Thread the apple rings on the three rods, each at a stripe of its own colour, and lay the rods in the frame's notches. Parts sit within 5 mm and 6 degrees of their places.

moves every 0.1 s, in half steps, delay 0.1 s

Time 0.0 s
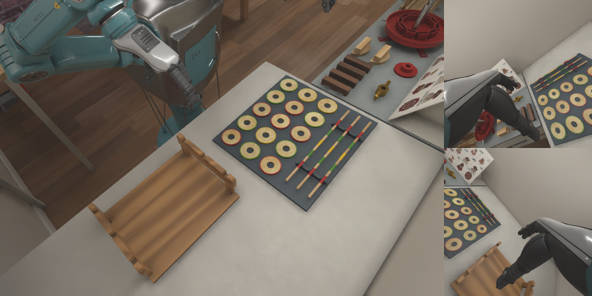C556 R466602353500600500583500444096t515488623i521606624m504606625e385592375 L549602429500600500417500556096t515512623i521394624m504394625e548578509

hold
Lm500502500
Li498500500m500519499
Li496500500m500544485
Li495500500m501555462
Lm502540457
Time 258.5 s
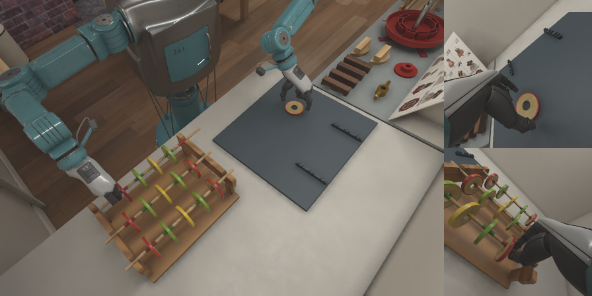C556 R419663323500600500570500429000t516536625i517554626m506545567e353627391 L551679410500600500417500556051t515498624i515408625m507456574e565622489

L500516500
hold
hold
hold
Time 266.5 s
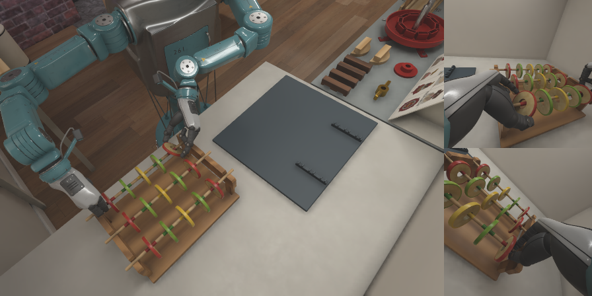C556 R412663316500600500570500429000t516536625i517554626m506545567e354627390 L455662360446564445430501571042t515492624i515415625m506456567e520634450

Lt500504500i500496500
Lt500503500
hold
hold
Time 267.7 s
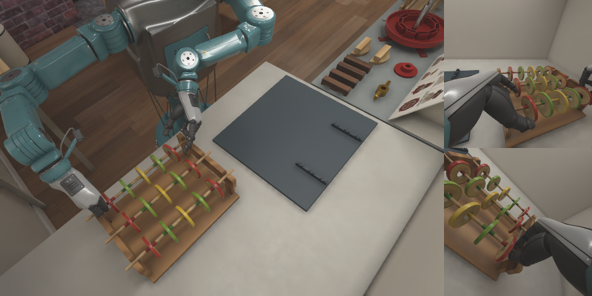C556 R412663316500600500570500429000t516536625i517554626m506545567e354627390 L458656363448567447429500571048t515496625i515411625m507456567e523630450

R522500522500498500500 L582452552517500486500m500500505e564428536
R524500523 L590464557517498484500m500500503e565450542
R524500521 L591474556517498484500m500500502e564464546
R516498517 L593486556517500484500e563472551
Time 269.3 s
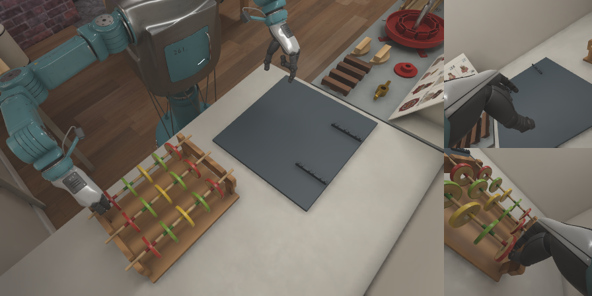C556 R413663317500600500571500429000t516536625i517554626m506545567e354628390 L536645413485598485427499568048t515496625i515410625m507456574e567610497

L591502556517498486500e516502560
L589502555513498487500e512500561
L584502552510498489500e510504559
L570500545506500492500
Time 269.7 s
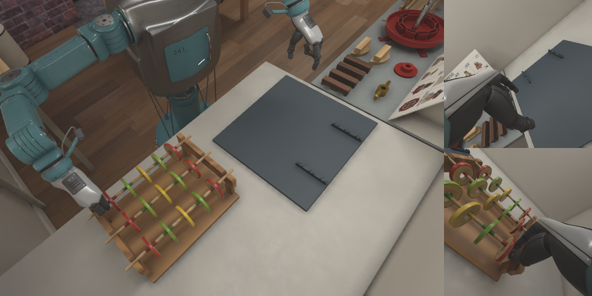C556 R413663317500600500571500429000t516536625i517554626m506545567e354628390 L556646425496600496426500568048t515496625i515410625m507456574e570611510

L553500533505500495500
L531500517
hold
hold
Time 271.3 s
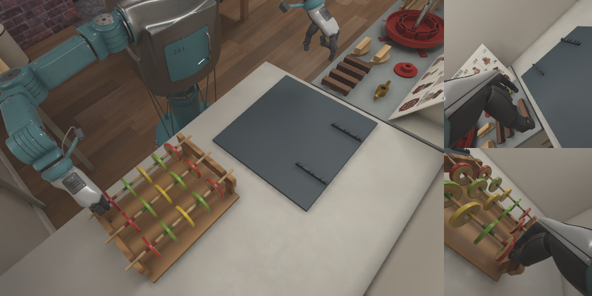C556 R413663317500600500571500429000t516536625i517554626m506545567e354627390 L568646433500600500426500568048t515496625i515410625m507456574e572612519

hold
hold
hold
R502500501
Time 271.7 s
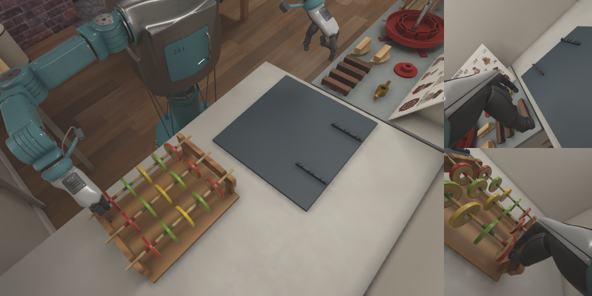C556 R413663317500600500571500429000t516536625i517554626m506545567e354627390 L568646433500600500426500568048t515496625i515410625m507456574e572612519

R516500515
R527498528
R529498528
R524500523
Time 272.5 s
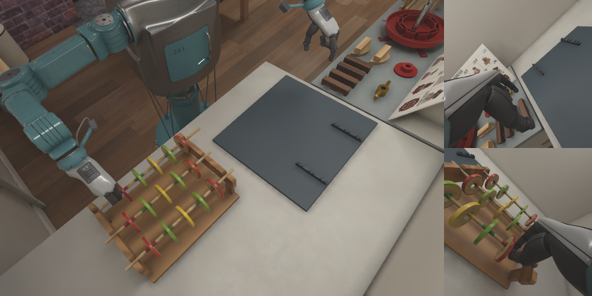C556 R419663323500600500571500429000t516536625i517554626m506545567e353627391 L568646433500600500426500568048t515496625i515410625m507456574e572612519

R495500497
R492500492
R484500485
R479498480
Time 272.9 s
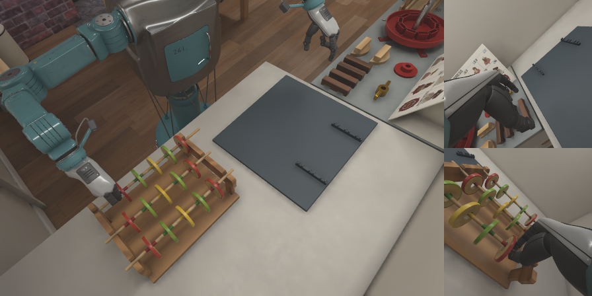C556 R419663323500600500571500429000t516536625i517554626m506545567e353627391 L568646433500600500426500568048t515496625i515410625m507456574e572612519

R474498475
R473500473
R483500481
R494500493
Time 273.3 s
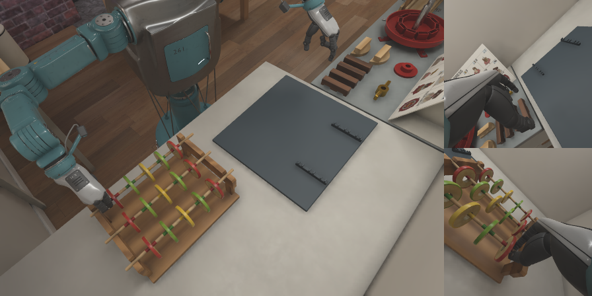C556 R414663318500600500571500429000t516536625i517554626m506545567e354627390 L568646433500600500426500568048t515496625i515410625m507456574e572612519

hold
hold
hold
hold
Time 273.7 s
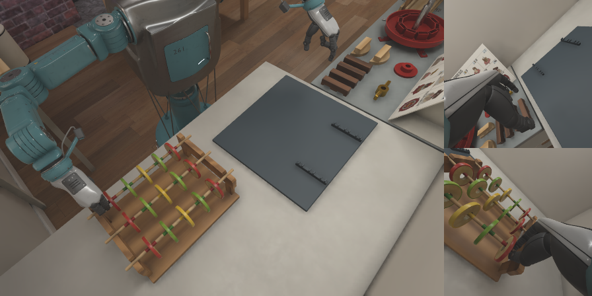C556 R413663317500600500571500429000t516536625i517554626m506545567e354627390 L568646433500600500426500568048t515496625i515410625m507456574e572612519

hold
hold
hold
hold
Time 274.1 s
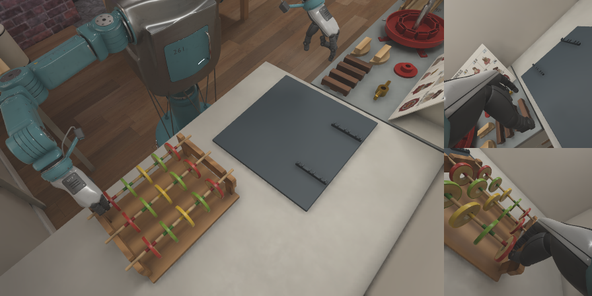C556 R413663317500600500571500429000t516536625i517554626m506545567e354627390 L568646433500600500426500568048t515496625i515410625m507456574e572612519

Rt500505499i500496499
Rt500502500i500499500
Rt500499500i500501500
Rt500498500
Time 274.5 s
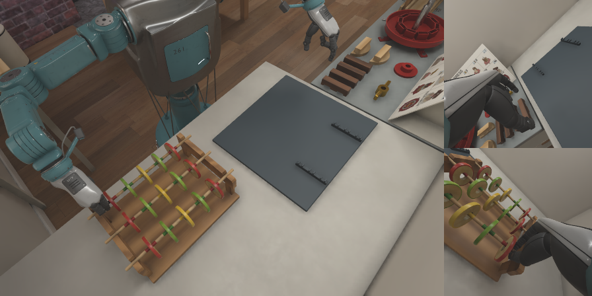C556 R413663317500600500571500429000t515536625i516555626m506545567e354627390 L568646433500600500426500568048t515496625i515410625m507456574e572612519

Rt500498499i500501499
Rt500498500i500502500
Rt500495500i499508500m500500501
Rm500500502
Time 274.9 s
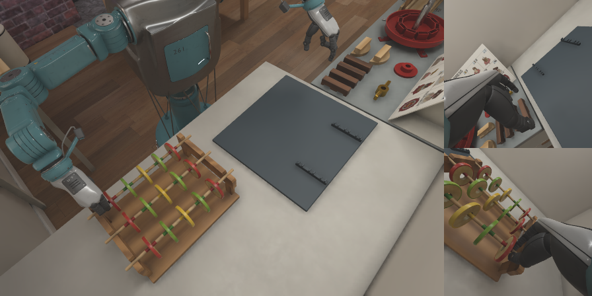C556 R413663317500600500571500429002t515533624i516556626m506545567e354627390 L568646433500600500426500568048t515496625i515410625m507456574e572612519

Rt500498500
Rm500500502
Rm500500502
Rm500500502
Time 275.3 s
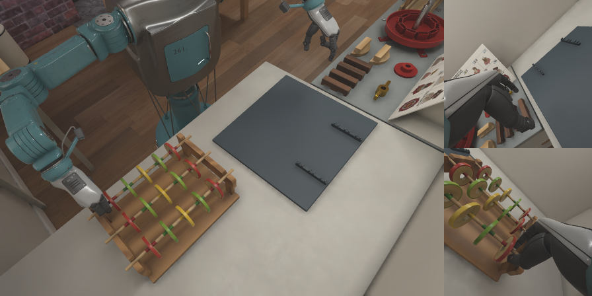C556 R413663317500600500571500429009t515530625i516563626m507545569e354627390 L568646433500600500426500568048t515496625i515410625m507456574e572612519

R500498500m500500502
R500480500m500500502
R500460500m500500502
R500446500
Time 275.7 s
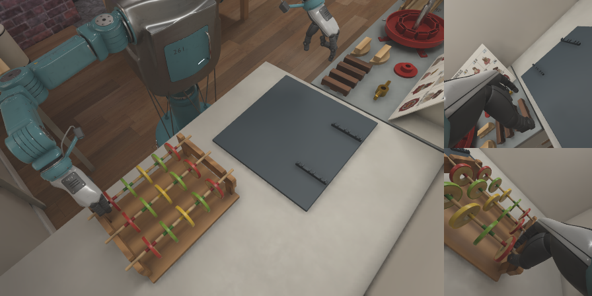C556 R413661317500600500571500429009t515530625i516564626m507544571e354627390 L568646433500600500426500568048t515496625i515410625m507456574e572612519

R497440503m500500502
R486436518
R473434535m500499501
R459446553
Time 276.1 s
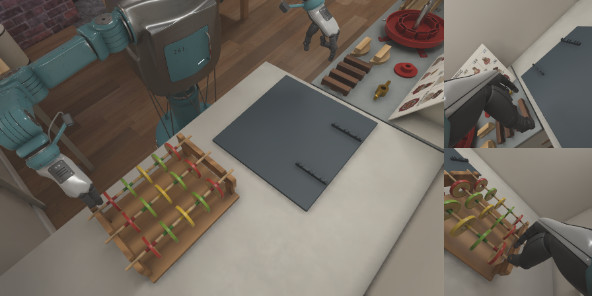C556 R412649318500600500571500429009t515530625i516564626m507544574e355625389 L568646433500600500426500568048t515496625i515410625m507456574e572612519

R453464562
R458478555
R468484540
R483494523
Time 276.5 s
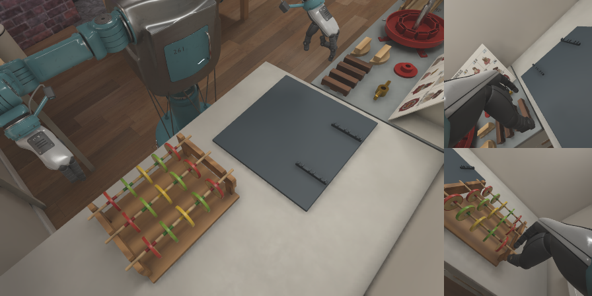C556 R403640330500600499570499429009t515530625i516564626m507543574e347624397 L568646433500600500426500568048t515496625i515410625m507456574e572612519

hold
hold
hold
hold
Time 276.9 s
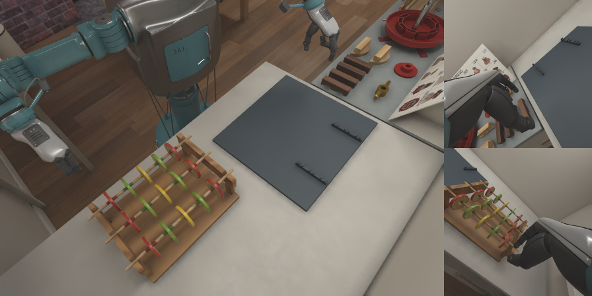C556 R401639333500600500571500429009t515530625i515564626m507543574e344624399 L568646433500600500426500568048t515496625i515410625m507456574e572612519

hold
hold
hold
hold
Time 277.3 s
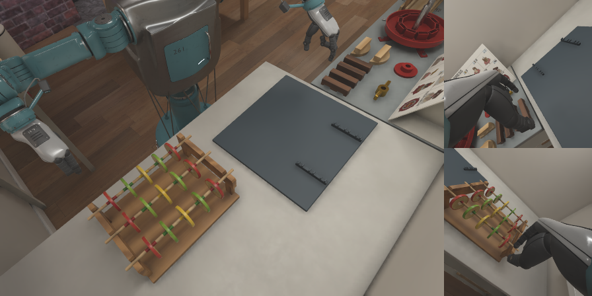C556 R401639333500600500571500429009t515530625i515564626m507543574e345624399 L568646433500600500426500568048t515496625i515410625m507456574e572612519

hold
hold
hold
hold
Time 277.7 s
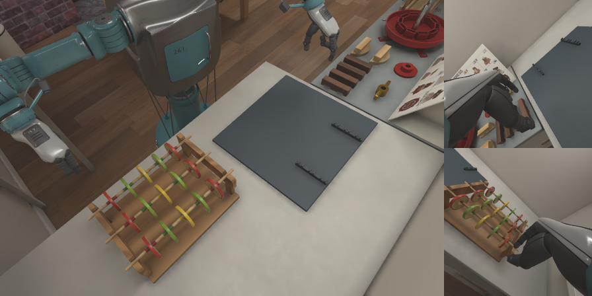C556 R401639333500600500571500429009t515530625i515564626m507543574e345624399 L568646433500600500426500568048t515496625i515410625m507456574e572612519

done
